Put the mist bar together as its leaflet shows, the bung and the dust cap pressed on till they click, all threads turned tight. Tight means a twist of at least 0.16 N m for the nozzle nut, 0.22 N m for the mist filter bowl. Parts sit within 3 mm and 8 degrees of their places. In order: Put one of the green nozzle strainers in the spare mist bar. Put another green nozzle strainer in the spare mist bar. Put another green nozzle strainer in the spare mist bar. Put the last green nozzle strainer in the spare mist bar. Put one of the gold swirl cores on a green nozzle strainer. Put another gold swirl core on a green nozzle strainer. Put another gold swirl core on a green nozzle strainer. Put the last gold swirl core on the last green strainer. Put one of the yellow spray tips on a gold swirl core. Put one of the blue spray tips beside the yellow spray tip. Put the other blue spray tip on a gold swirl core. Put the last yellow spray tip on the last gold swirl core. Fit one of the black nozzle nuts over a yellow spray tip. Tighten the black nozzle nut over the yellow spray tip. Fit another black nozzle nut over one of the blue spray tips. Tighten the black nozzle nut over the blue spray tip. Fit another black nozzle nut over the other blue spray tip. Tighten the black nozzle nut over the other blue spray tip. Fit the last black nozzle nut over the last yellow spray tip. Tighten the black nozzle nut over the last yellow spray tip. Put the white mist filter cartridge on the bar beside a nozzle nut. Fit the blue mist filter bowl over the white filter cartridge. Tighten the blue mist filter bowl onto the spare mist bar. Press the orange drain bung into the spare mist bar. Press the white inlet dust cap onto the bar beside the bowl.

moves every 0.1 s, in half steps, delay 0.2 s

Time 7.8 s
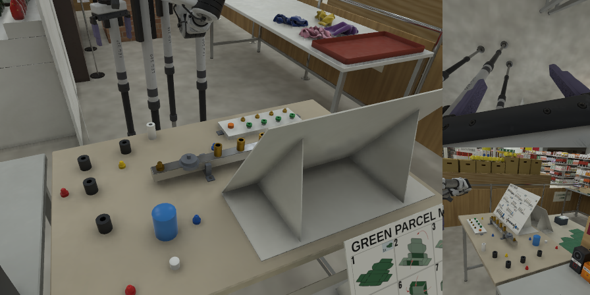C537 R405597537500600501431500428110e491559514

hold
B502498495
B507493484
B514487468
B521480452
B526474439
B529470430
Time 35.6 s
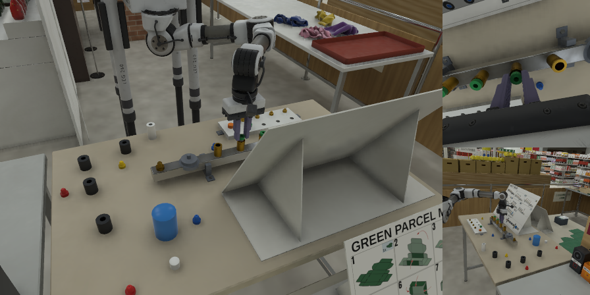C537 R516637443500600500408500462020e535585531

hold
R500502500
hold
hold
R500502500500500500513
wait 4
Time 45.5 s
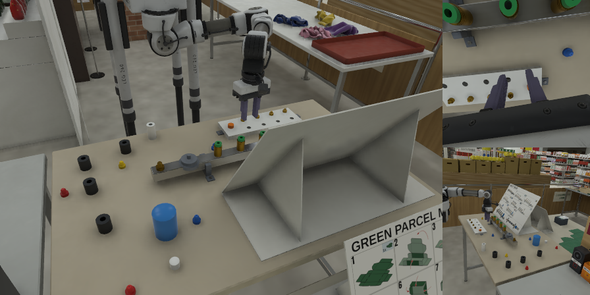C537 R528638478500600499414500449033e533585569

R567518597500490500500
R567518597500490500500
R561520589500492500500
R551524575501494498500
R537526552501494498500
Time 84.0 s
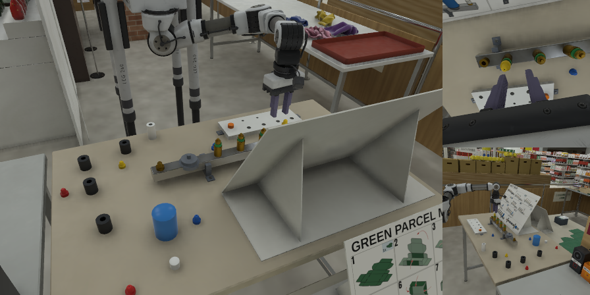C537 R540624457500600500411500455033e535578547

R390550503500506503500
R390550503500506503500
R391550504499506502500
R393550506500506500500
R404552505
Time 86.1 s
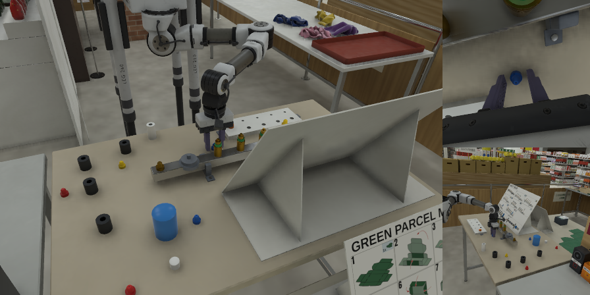C537 R496659459500600500408500462037e537592540

R500498500500500500474
hold
R500500500
hold
hold
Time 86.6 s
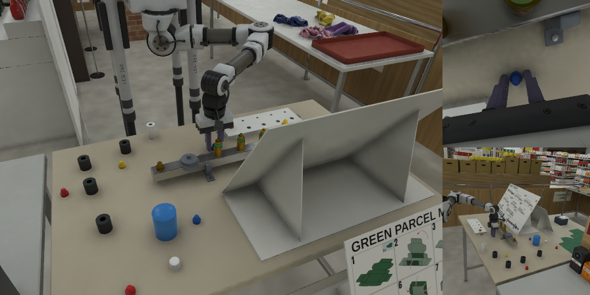C537 R496659459500600500408500462020e537592540

hold
R500498500
R500488500
R503470500
R514444496e497476503
R528422492e498472509
R550416488
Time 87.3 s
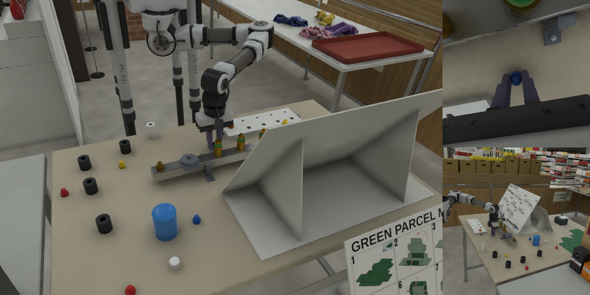C537 R497653459500600500408500462020e537589541

R570420483
R586428479
R592436479
R595444478501500498500
R593452477
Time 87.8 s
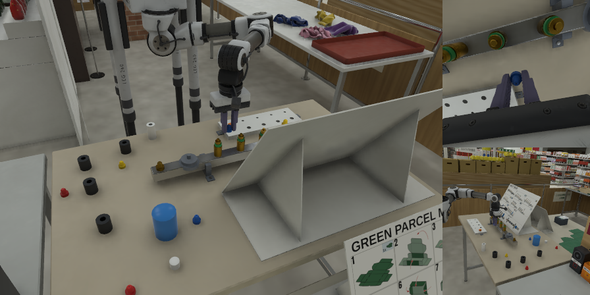C537 R512636455499600500408499462020e536582543

R582470478
R567490483
R542510491
R520518496
R504514498
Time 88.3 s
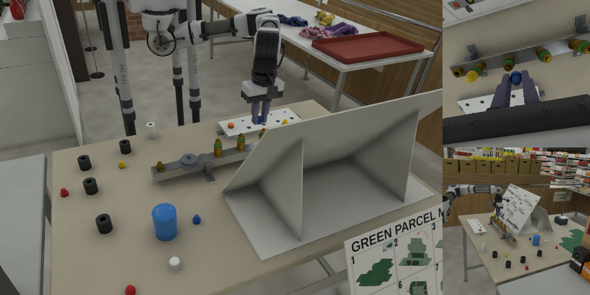C537 R532628450500600500408500462020e536580540

R500506500
R500502500
hold
hold
R500502500
R502506501
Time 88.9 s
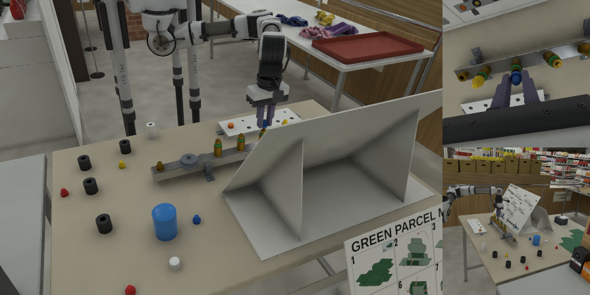C537 R534630450500600500408500462020e536581540

R502508501
R502510501
R500510500
R500510500
R500510500
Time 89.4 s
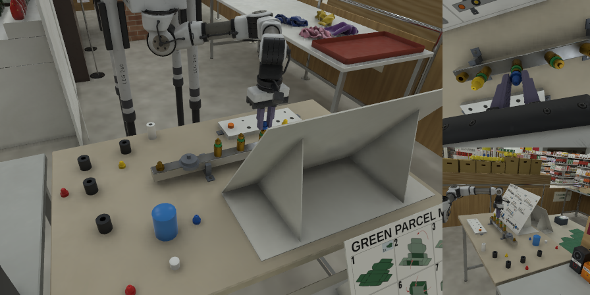C537 R534632450500600500408500462020e536582541

R500510500
R500508500
hold
hold
R500502500500500500513
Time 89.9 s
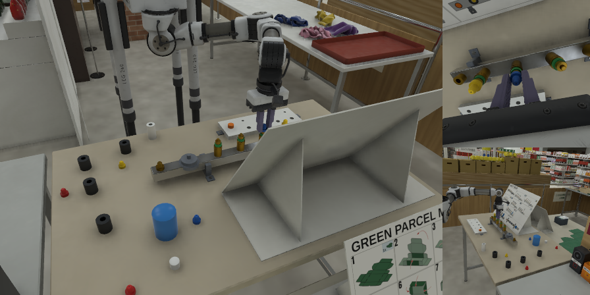C537 R534634450500600500408500462020e536583541

hold
hold
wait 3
R500492500
R500478500
R497454492
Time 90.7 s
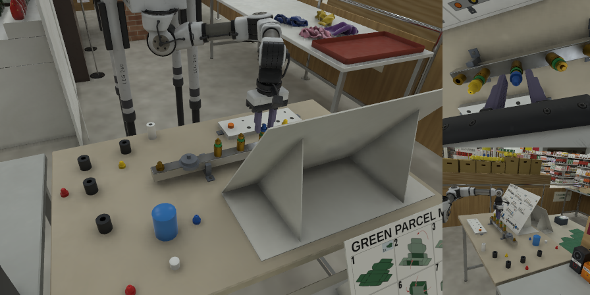C537 R534634450500600500408500462033e536583541

R485430477
R468430454500500500504
R449450427
R435476410
R431490402
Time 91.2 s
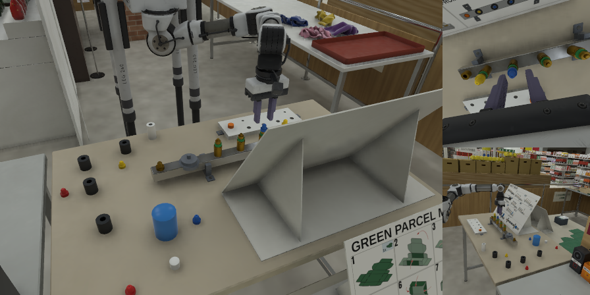C537 R530621444500600500407500462033e534576532

R431494402
R431494402
R431494402
R431496402
R431496402
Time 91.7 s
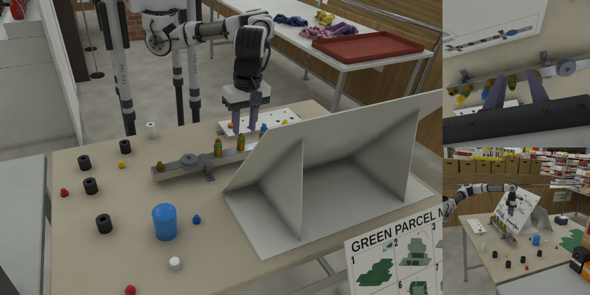C537 R511618417500600500408500462037e525574506

R431494402
R431498402
R431506402
R439528411
R449558427
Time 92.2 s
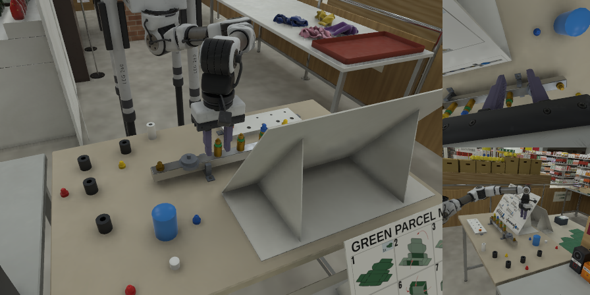C537 R495617395500600501408500462037e506575481

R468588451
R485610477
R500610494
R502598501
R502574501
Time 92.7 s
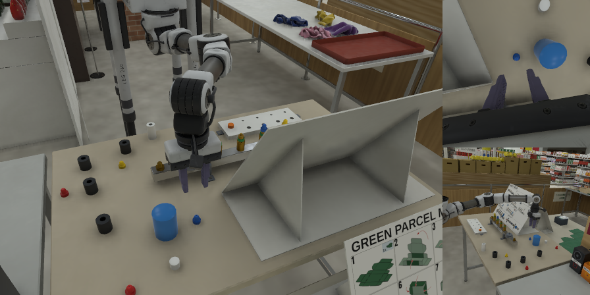C537 R485636382500600501408500462037e498586472

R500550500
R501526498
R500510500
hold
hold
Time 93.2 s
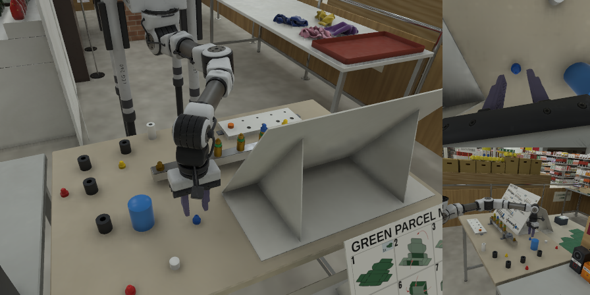C537 R486650382500600500408500462037e499591472

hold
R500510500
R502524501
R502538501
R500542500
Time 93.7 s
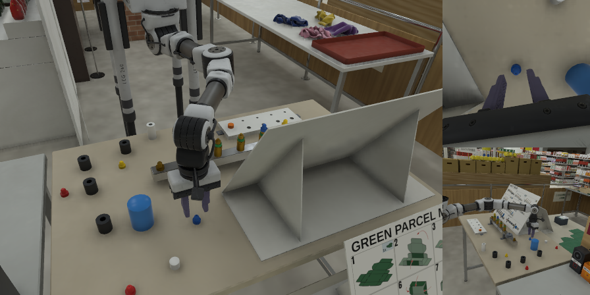C537 R486652382500600500408500462037e499592472

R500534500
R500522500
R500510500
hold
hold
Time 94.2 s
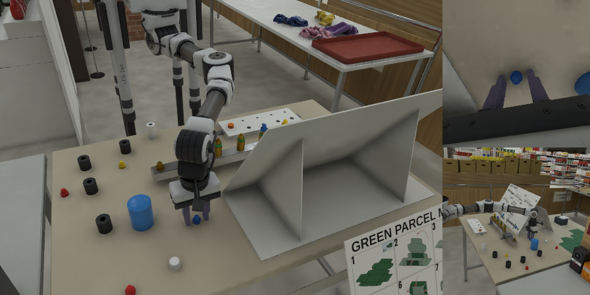C537 R486659382500600500408500462037e499596472

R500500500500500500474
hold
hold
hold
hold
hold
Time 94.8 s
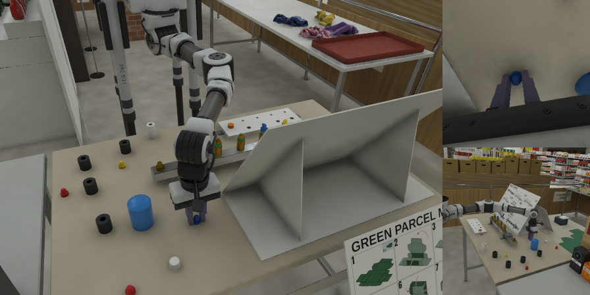C537 R486659382500600500408500462020e499596472

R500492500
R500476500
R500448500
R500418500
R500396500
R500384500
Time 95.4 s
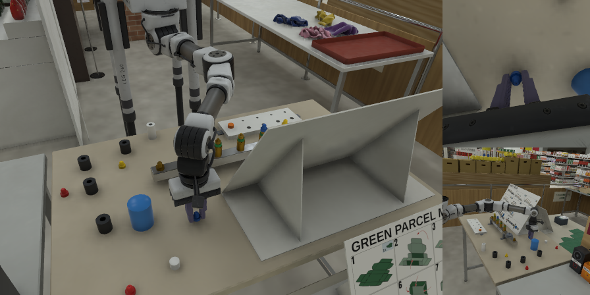C537 R486652382500600500408500462020e499591472

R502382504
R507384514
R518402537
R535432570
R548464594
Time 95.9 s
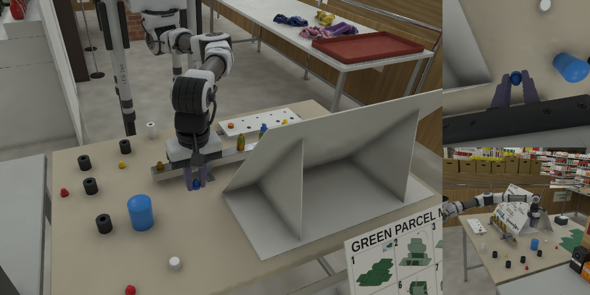C537 R487622385500600500408500462020e499577475

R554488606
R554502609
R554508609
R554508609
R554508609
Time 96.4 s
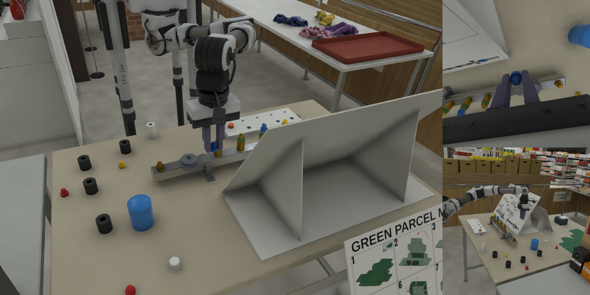C537 R499617408501600499408500462020e520573498

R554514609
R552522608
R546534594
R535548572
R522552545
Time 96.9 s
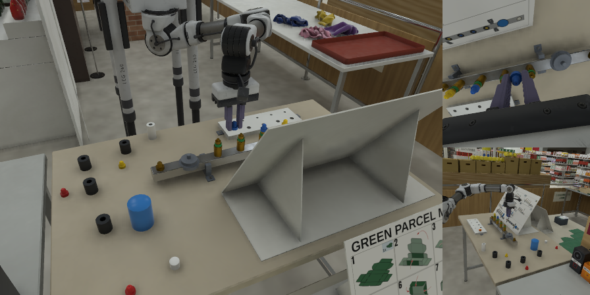C537 R513621437500600499408500462020e532576525

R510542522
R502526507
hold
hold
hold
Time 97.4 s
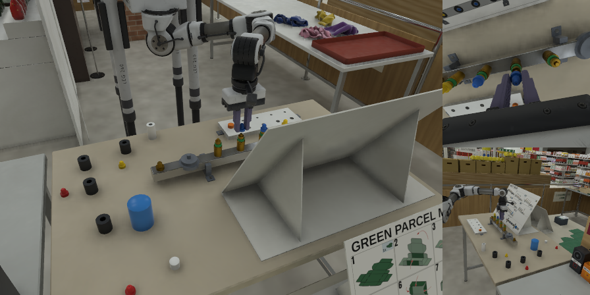C537 R516630443500600500408500462020e535580532

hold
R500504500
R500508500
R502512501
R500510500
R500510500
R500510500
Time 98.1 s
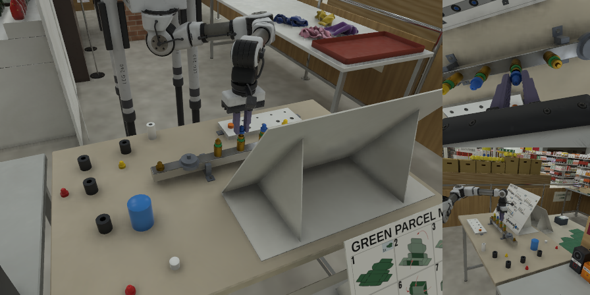C537 R516632443500600500408500462020e535581532

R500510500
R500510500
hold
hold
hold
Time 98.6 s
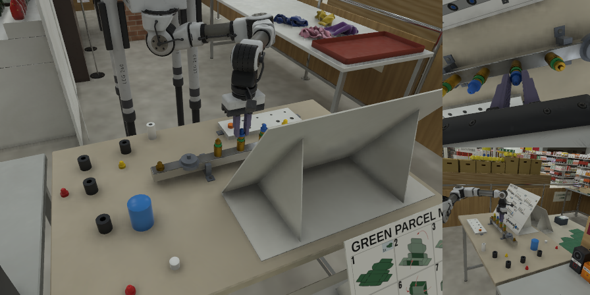C537 R516634443500600500408500462020e535582532

hold
R500502500500500500513
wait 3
R500498500
R500486500
R497470500
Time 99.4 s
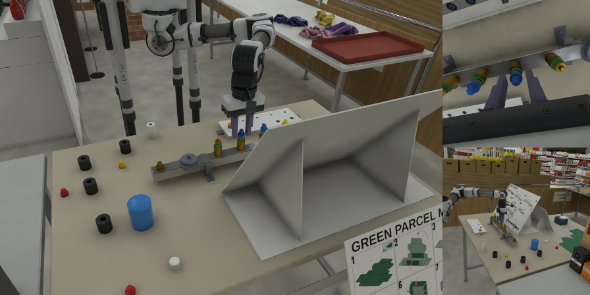C537 R516634443500600500408500462033e535582532

R480450499
R457444495500500500504
R426466492
R403500491
R390524490
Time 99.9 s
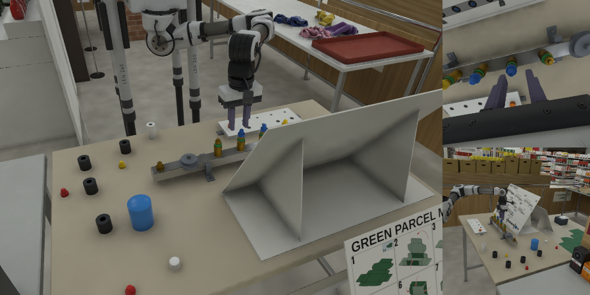C537 R510625442500600500408500462033e533577529

R390530490
R388530489
R388530489
R388530489
R390530490
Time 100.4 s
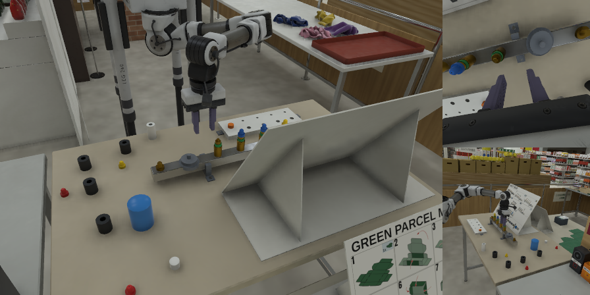C537 R483630440501600500408501462037e530577516

R389530492
R388528489
R388530489
R388530489499500502500
R390530490
